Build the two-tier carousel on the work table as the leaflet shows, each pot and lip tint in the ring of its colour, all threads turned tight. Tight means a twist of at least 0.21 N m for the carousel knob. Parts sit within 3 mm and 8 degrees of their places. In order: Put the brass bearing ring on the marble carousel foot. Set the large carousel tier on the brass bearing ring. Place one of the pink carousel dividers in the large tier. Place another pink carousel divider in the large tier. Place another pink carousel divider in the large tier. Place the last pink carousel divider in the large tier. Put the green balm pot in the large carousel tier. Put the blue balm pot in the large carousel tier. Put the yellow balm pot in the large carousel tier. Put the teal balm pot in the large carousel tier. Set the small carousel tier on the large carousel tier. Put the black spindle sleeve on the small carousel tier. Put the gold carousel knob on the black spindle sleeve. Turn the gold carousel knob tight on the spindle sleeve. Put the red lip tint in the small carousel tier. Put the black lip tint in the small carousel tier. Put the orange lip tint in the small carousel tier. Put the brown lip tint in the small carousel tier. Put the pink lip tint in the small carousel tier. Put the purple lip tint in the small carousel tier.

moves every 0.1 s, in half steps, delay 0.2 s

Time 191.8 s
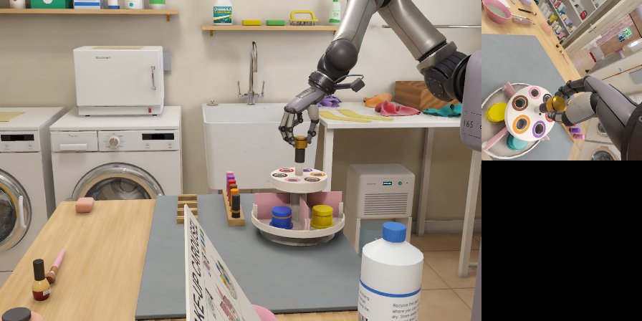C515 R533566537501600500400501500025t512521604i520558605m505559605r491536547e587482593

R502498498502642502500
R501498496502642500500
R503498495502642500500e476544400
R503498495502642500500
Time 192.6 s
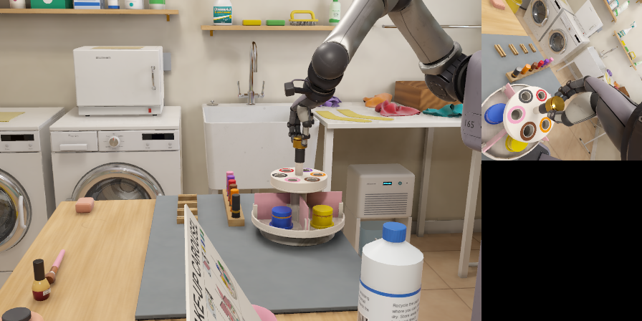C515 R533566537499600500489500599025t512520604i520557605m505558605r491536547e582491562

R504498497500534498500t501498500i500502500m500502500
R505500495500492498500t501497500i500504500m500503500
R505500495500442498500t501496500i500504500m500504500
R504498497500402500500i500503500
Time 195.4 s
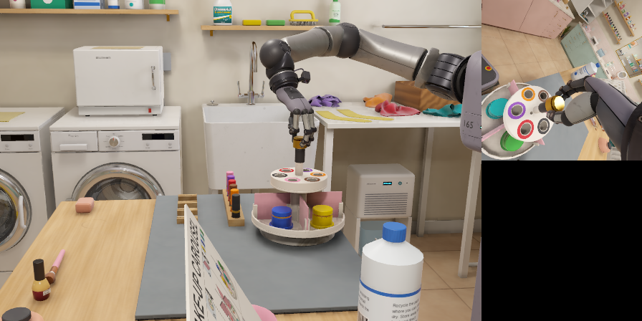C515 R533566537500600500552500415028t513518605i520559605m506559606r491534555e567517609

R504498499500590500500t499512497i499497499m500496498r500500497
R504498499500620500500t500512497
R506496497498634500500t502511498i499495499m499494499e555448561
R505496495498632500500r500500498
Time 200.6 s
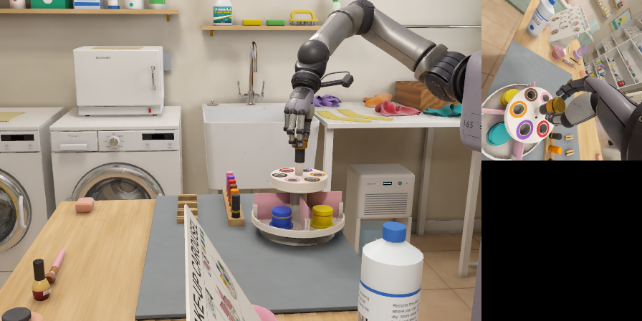C515 R533567537501600501470501405036t513515605i520563605m505563605r491534555e576508620

R502496498496374501500t500505500i500496500m500496500
R503496495496400499500
R503498495496442501500t500505500i500496500m500496500
R504500497498486500500t500502500
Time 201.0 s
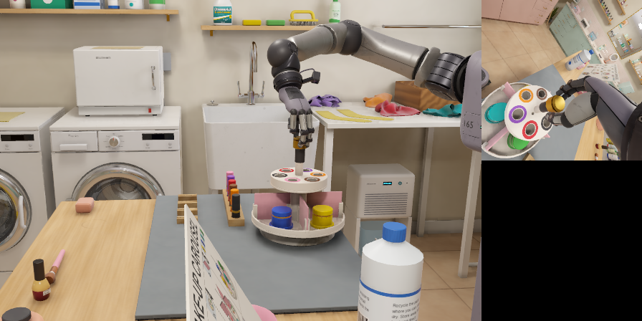C515 R532567537500600501546500411030t513518605i520561605m505560605r491534555e568516611

R504500499500534500500t500504499e512500529
R504500499502580500500t500509498i500498499m500498499r500500498
R504500499502612500500t500508498
R504496497500630500500t501508498i499496499m500496499r500500497
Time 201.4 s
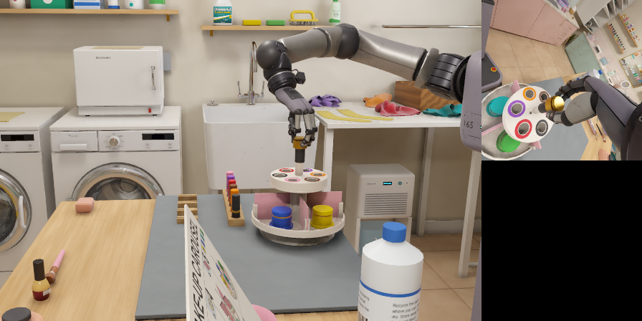C515 R533567537500600500546500411028t513519604i520559605m505559605r491534555e569516613

R506496497496632501500t502507499e555434543
R505496493496628501500t502508499i499495500m500495499r500500498
R505496493496622501500t502509498i499494499r500500498
R505498495496618501500t502511498r500500498e571346405
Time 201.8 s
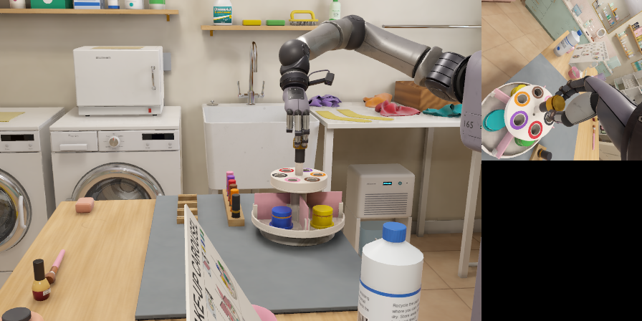C515 R533567537500600502479502402026t512520604i520559605m505559605r491534552e577507620

R506496497498616500500t503512497r500500498
R504496499498616500500t505512498r500501498
R502496500500622500500
R500496500500628502500
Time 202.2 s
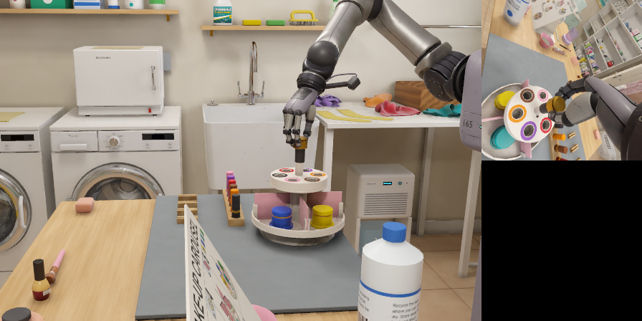C515 R533567537501600500424501435025t510520604i519557605m505558605r491534550e589483601

R500496500500634502500m500493498r500501498e563472333
R500496500501640504500
R500496498500642502500e512520385
R502498498502642502500
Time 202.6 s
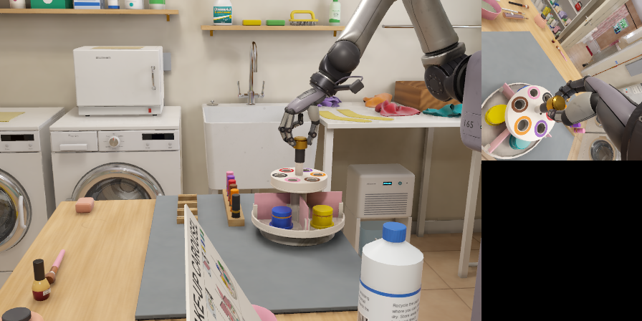C515 R533567537501600500400501498025t513521604i520559605m505559605r491535548e600475574

R502498498502642500500m500496499e477544412
R504498497502642500500
R503498495500640500500e447562443
R504498497500640500500
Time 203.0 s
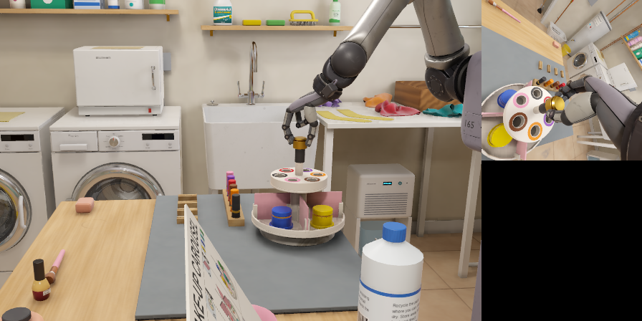C515 R533567537500600499428500569026t514519605i520558605m505557605r491536547e598481559

R504498497500640498500
R504498497500628498500t501507499i500498500m500498499e438568476
R504498497502600498500t500501500i500499500m500499500
R504498497502560498500t500498500i500501500m500501500
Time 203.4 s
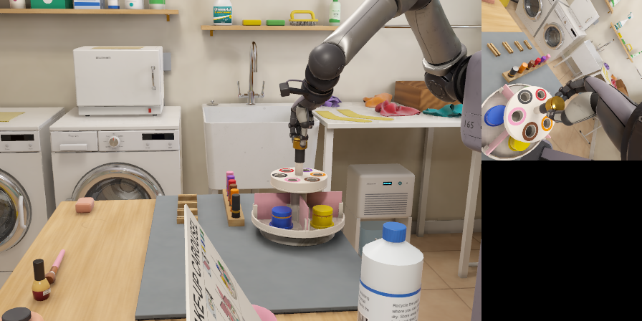C515 R533567537499600499497501600026t513520605i520558605m504558605r491536547e589491552

R504498499500516498500t501497500i500502500m500502500
R504500497500472498500t501496500i500504500m500504500
R504500497500426500500t501496500i500504500
R504498497500390500500t500497500i500502500m500503500r500499502e549442519
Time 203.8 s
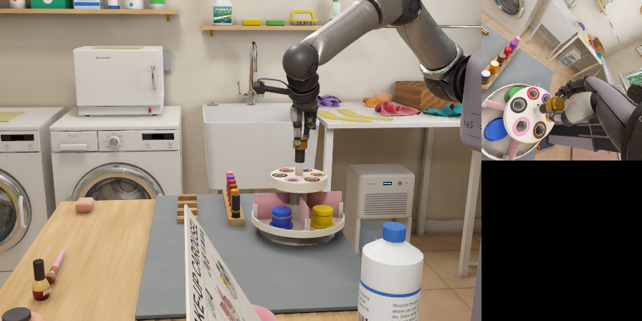C515 R533567537500600500528500596030t513517605i520560605m504560605r491536547e586494552

R504498499500370500500i500501500r500499504
R504496499500362500500t499500500m501501500r500498505
R504498499500360500500i500501500r500499505e551436559
R504498497500358500500r500499504
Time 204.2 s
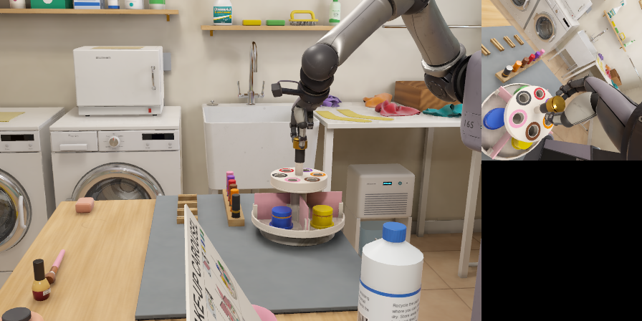C515 R532567537500600500463500593036t514514605i520563605m505563605r491534550e594485555

R506498497500358500500r500500503e530450585
R506498497500358500500r500500502
R506498497500360500500e503472605
R506500497500362500500
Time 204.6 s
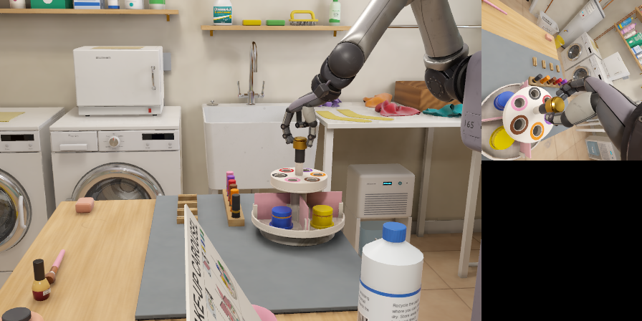C515 R532567537500600500408500540037t513514605i520564605m505563605r491534555e599476568

R505500495498364500500
R504500497498370500500
R502500498498376502500
R500498498498382502500e407628697
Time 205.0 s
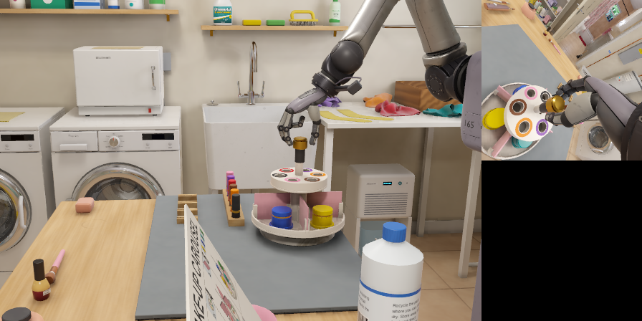C515 R533567537501600501403501475037t513514605i520564605m505563605r491534555e595476588

R498498500498384502500
R497496505498386502500
R497496507498382502500
R499496504498374502500
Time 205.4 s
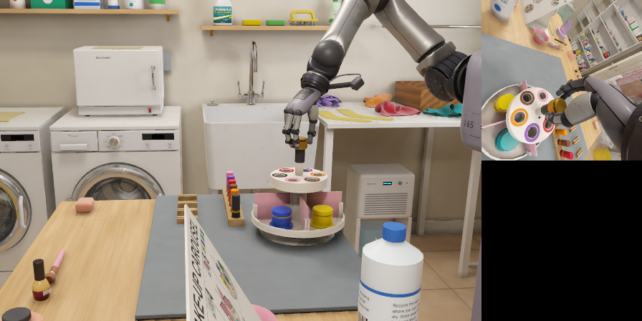C515 R533567536501600501439501421037t513514605i520564605m505563605r491534555e581497615

R500498502498366502500
R500498500498360500500
R502498498496368501500t500506499i500495500m500495500
R503498495496394499500
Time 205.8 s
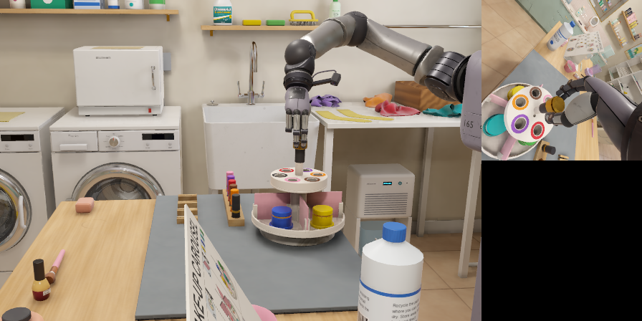C515 R533567537500600502502502400037t513514605i520564605m505563605r491534555e572513617

R504498497496428499500t500506500m500495500
R504498499498460500500t499500500i500501500m500499500e484516474
R504498499t500504499i500499500m500499499
Rt500509498i499497499m500497498r500500498
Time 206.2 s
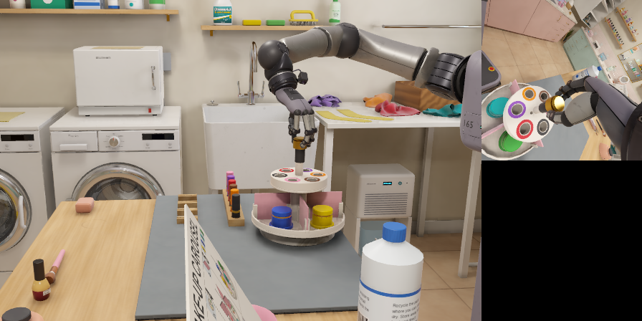C515 R533567537500600500555500416029t513518605i520559605m505559605r491534555e567517609

Rt500508499m500497499
Rt500505499i500498500r500500497
Rt500506499i500498500
R504498497500504500500r500500498
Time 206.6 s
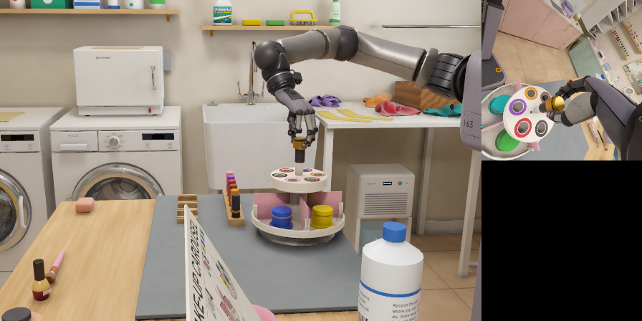C515 R533567537500600500559500419027t513519604i520559605m505559605r491534553e566518608

R504498497500518500500t500508498i500496499m500496499r500500498
R504498497500542500500r500500498
R502500498500578500500
R502498498500608500500i499498500r500501498
R502498498500628500500
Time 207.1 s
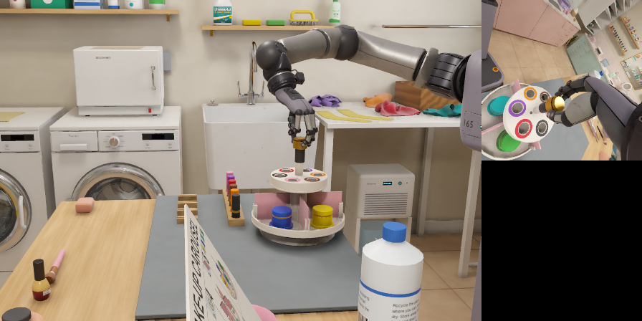C515 R533567537500600500548500412027t512519604i520558605m506558605r491534550e568517612

R504498497498634500500t501509499i499497500r500501498e555438545
R503498495496630501500t502510498m500495499
R505498495496624499500t502511498i500495499r500501499e560378467
R505498495496618499500r500501499
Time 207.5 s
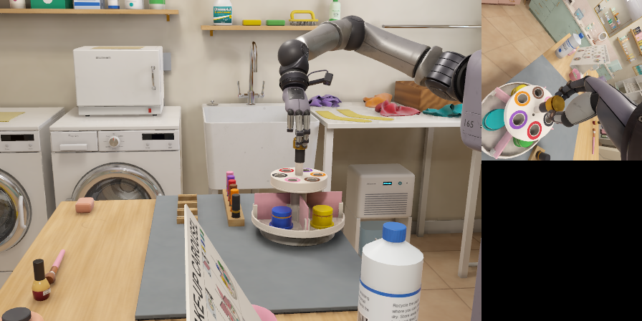C515 R533567537499600502473502404027t512519604i520558605m506558605r491535548e577507620

R503498495498614498500t502512498
R502498500498616500500i499497499
R502498500498620500500e604384293
R500498502500628502500t504511497m499494498
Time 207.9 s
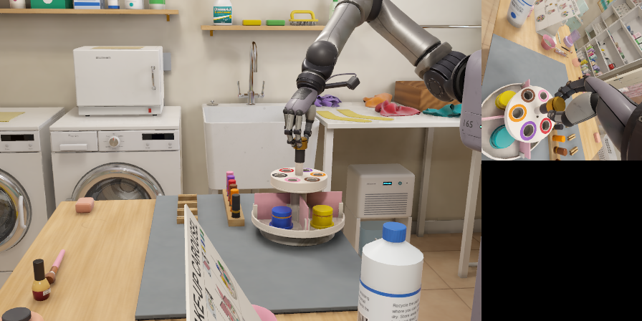C515 R533567537501600501427501432025t511520604i520557605m506558605r491536547e588483602

R500498502500634502500e569470331
R498498500500640502500
R500498500500642502500
R502498500500642502500e496532400
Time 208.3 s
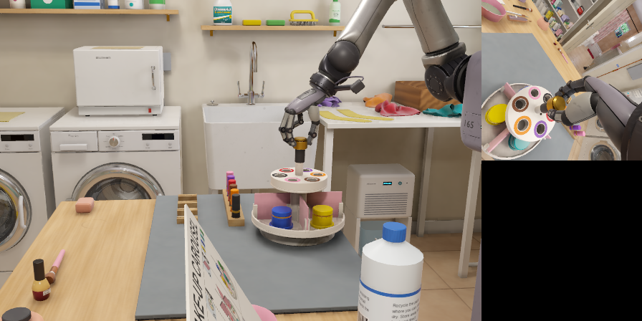C515 R533567537501600500400501495026t514521604i520558605m505559605r491536547e600475574

R504498499502640500500
R504498499500640500500e460552431
R504498497500640498500t499511498e444560449
R504498497500640498500e429566468
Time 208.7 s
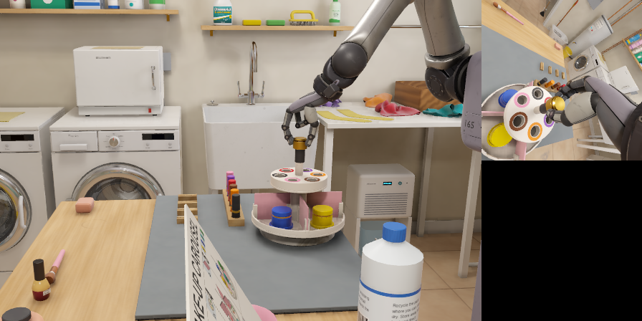C515 R532567537500600500426500567026t515520604i519558605m505558605r491536547e598480559

R504498499500640498500
R506498499502630498500t500507499i500498500m500496499
R506498499502604498500t501502500i500499500m500499500e450558487
R506498499502568500500t501499500i500501500m500501500
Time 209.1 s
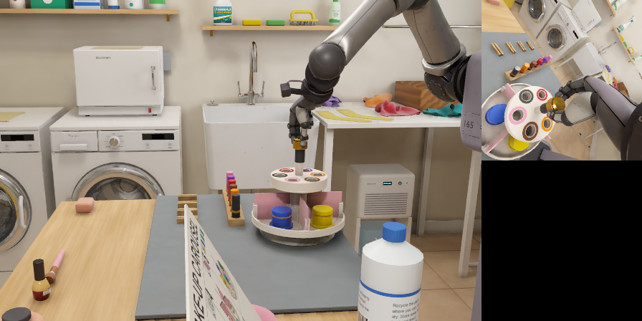C515 R532567537500600499494501600026t513520604i519558605m505559605r491536547e588491554

R506498499500524500500t501497500i500502500m500502500
R504498499500482500500t500496500i500504500m500503500
R504500497500434500500
R502500498500396500500m500502500r500499502e545446518
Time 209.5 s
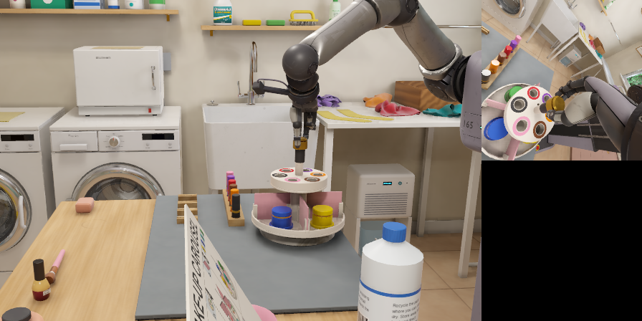C515 R533567537500600500527500596031t514517605i520560605m505561605r491536547e584495553

R504498499500372502500r500499504
R504496499500362502500i500501500m500501500r500499504e553430547
R504496499500360502500t499499500r500499505
R504498497502358500500r500499504e541442573
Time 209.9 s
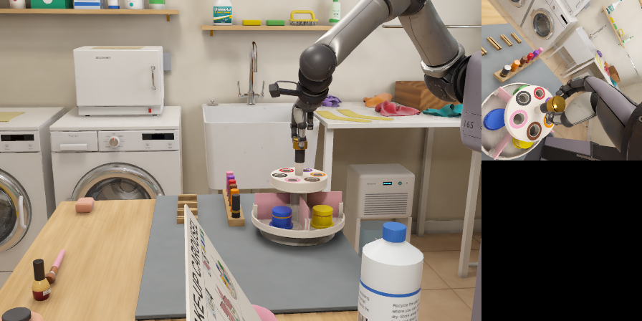C515 R532567537500600499476501597035t513516605i520562605m505563605r491535550e592486557

R506498497502358500500r500499504
R506498497500358500500e519460594
R506498497500360500500
R506500497500362500500e489488619
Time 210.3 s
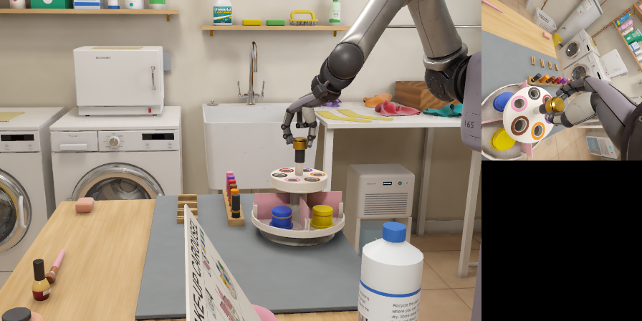C515 R532567537500600500410500543036t513515605i520563605m505563605r491534555e598477569

R506500497500364500500
R504500497498368500500
R502498498498376500500
R502498498498384502500e417612682
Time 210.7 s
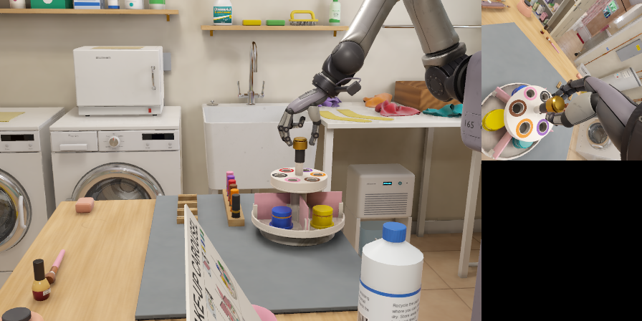C515 R533567537501600501405501470036t513515605i520563605m505563605r491533556e594477589

R498498500498388502500
R498498502498388502500
R497498505498384502500
R499498504498376502500
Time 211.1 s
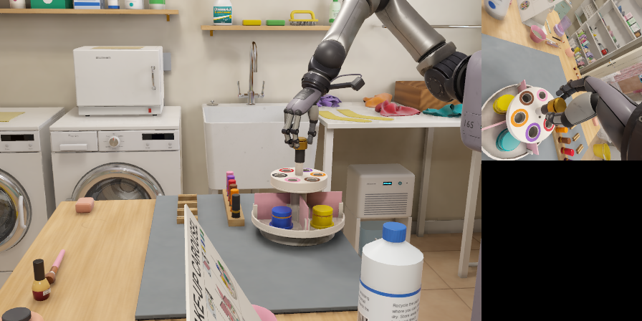C515 R533567536501600501435501424036t513515605i520563605m505563605r491533556e581496615

R499498504498368502500
R500498502498362500500
R502498498496362501500t500505500i500496500m500495500
R503496495496386501500t500506500i500495500
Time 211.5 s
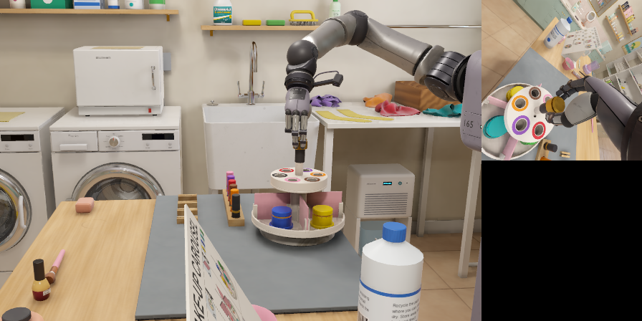C515 R533567537500600502506502400036t513515605i520563605m505563605r491533556e573513618

R503498495496418501500m500494500
R504498497498464500500t500502500i500499500m500499500
R504498499500508500500t500506499i500498500m500498499r500500499e501506508
R504498499500558500500t500510497i500496499m500497498r500500497
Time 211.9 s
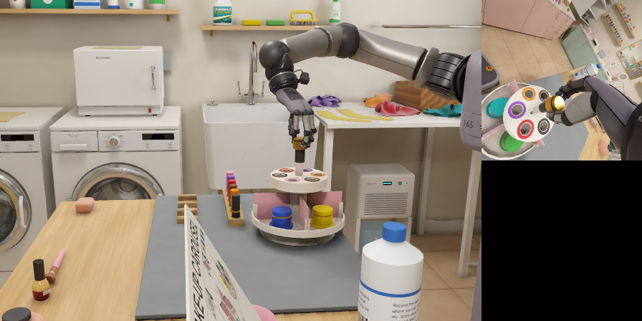C515 R533567537500600500553500415028t513519605i520559605m505558606r491533556e567517609

R504498499500598500500t501512497m500496498
R504498499500624500500t502512497i499494498m500494498
R506498497498634500500i499494499r500500498
R505496495496632501500r500500498e556418524
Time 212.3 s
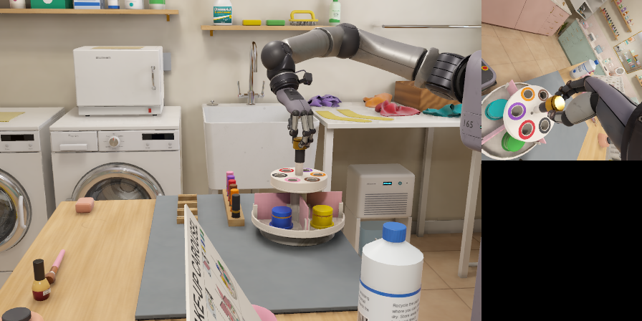C515 R532567537500600501525501403026t512521604i520559605m505558605r491534553e572514617

R505498495496624501500r500500498
R505498495496618501500e567356430
R505498495498616500500t504512498m500495499r500500498
R506496497498616500500e595340327
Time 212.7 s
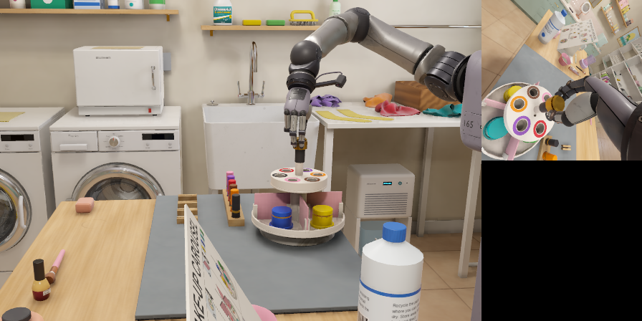C515 R533567537500600501455501411025t511520604i520558605m505557605r491534551e580499617

R504496499500620500500
R504496499500624502500t507513497i499496499r500501498
R502498500500630502500
R502498500501636504500e551488349
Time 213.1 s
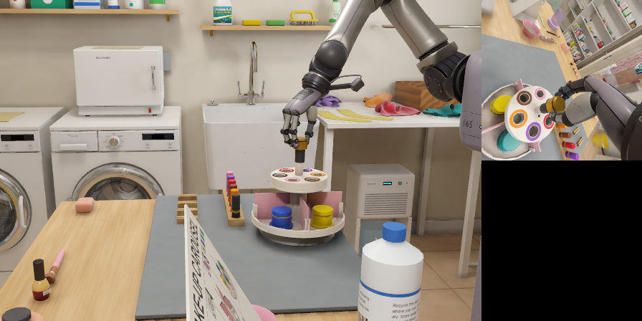C515 R533567537501600500411501455025t510520604i520558605m505558605r492534549e594477589

R502498498501640504500
R502498498502642502500t504511498i499493499m500494498r500501499
R501498496502642500500e487540405
R501498496502642500500
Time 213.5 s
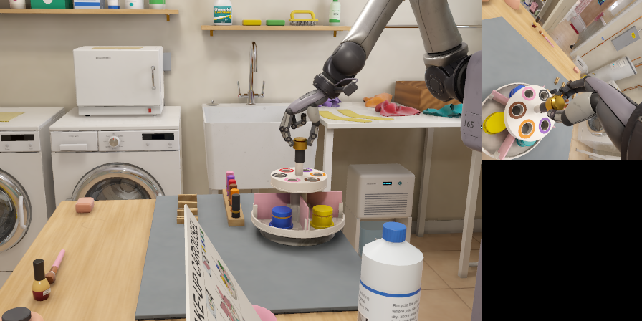C515 R533567538500600499407500537025t513520604i520559605m505557605r491535547e600476567

R501498496502642500500e453558436
R501498496502642500500i500496499m500496499r500501500
R501498496500642498500t503511497m500497499
R501498496500638498500t503509498i500497499m500498499e437574469
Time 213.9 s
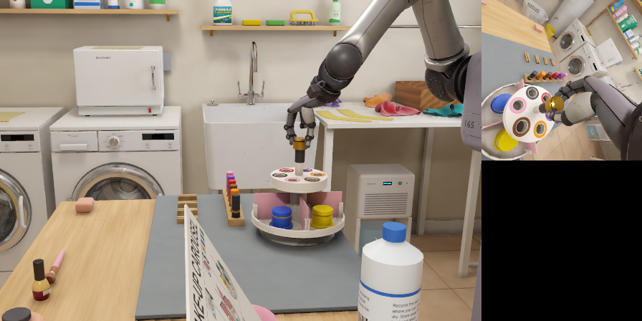C515 R533567537499600499451500587026t513519605i519558606m505557605r491535547e594484556

R501498496500614498500t501503500i500499500m500499500
R502498498502584498500t500499500i499500500m500500499r500499500
R502498498502550498500t500497500i499501500m500501500
Rt501497500i499503500m500502500
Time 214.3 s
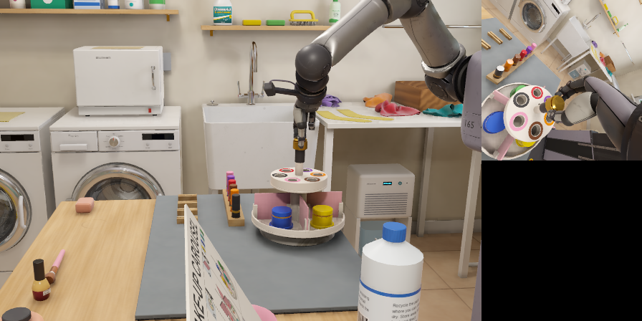C515 R533567537499600499524501597028t512519605i520559606m505558605r491536547e586494552

Rt501496500i500504500m500503500
R504498497500502500500i500504500m500504500r500499503
Rt500498500i501503500r500498505
R502498500i501501500r500499507
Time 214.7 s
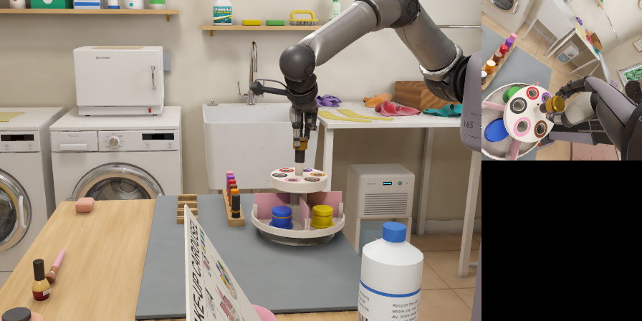C515 R533567537500600500535500594035t513515605i519563606m505562605r491535547e584496551

Rt500501500
Rr500500504
hold
R502500502
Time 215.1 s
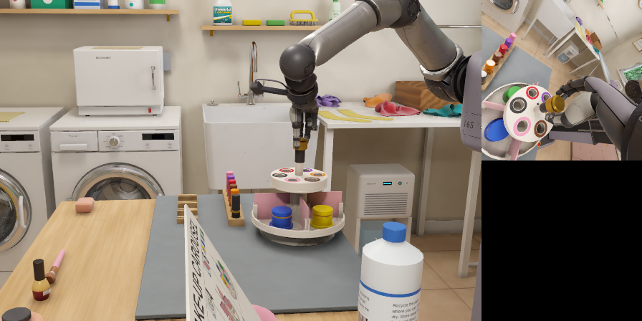C515 R533567537500600500534500594037t513514605i520564606m505564605r491534554e584496551

hold
hold
R502498500
hold
hold
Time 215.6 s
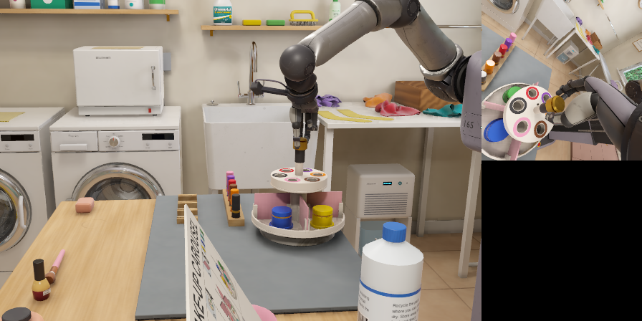C515 R533567537500600500534500594036t513515605i520564606m505564605r492534555e584496551

R502498498500486500500
R502498498500468500500
R502498500500432502500e531464506
R502498500500398502500
R504498499500372502500e557432528
R504498499502360500500
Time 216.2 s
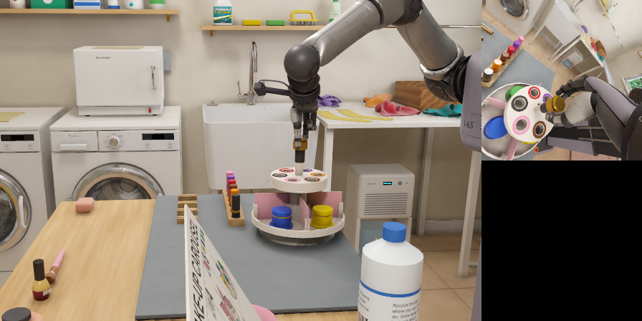C515 R532567537500600500513500599036t513515605i520564606m505564605r492534555e588492552

R504498499502356500500e552432555
R504498497502356500500
R504498497500356500500e534446582
R506498497500356500500
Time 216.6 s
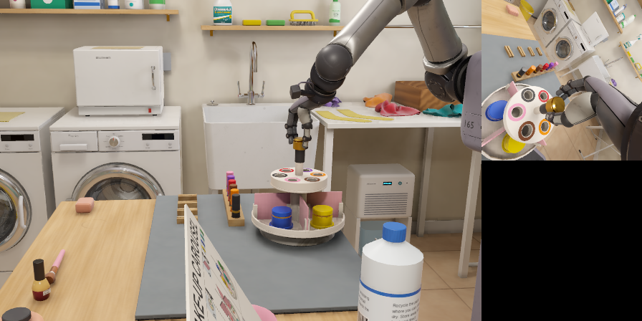C515 R532567537500600500442500581036t513515605i520564606m505564605r492534555e597481559

R506498497498356500500
R506498497500356500500e489482619
R506500497500362500500
R506500497500370500500
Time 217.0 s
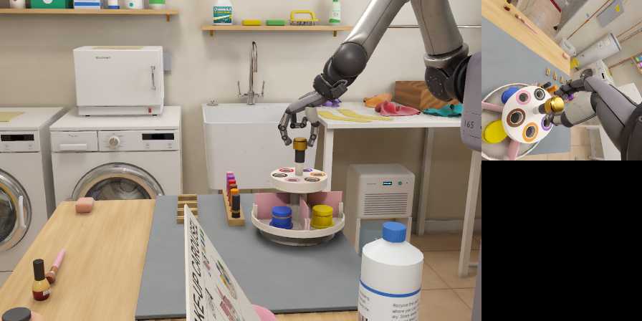C515 R532567537500600500401500515036t513515605i520564606m505564605r492534555e599475574

R504500497498378500500
R501498496498384500500
R498498500498388502500e409654683
R496498503498386502500
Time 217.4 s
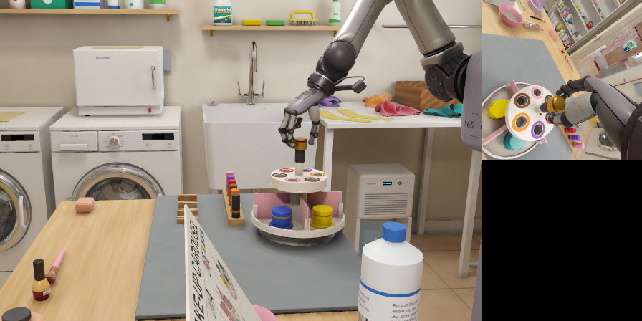C515 R533567536501600501420501440036t513515605i520564606m505564605r492534555e588483601

R497498507498384502500
R497496507498376502500
R499496504498368502500
R500498502498360500500
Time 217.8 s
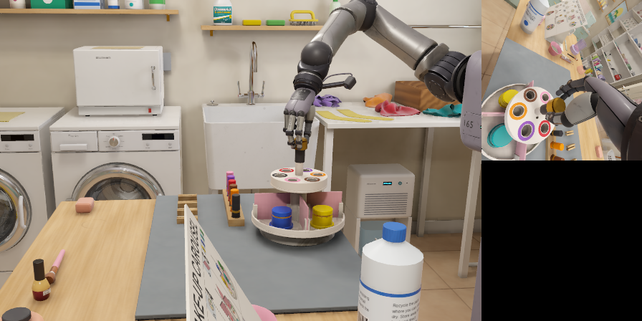C515 R533568537501600501463501407036t513515605i520564606m505564605r492534555e577507619

R502498498498356500500
R503498495496372499500
R503498495496402499500
R504498497498438498500
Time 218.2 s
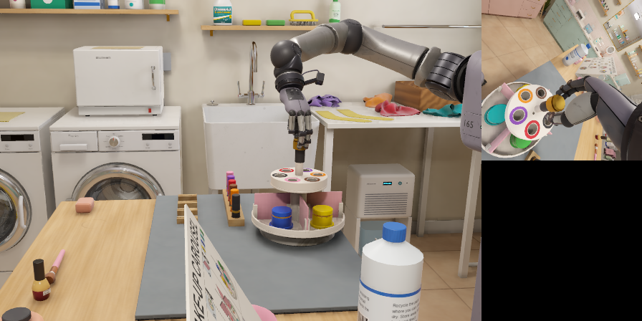C515 R532567537500600501544501410036t513515605i520564606m505564605r492534555e568516611

R504498499498468500500
hold
Rt500502500i500498500m500499500
Rt500506500i500494500m500495500
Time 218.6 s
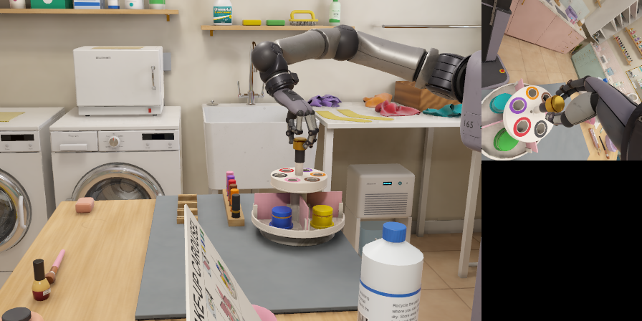C515 R533567537500600499566499425036t513515605i520564606m505564605r492534555e566518606

Ri500494500
Rt500506500i500494500m500495500
Rt500500499i500496500m500495500
Rt500503499m500499499
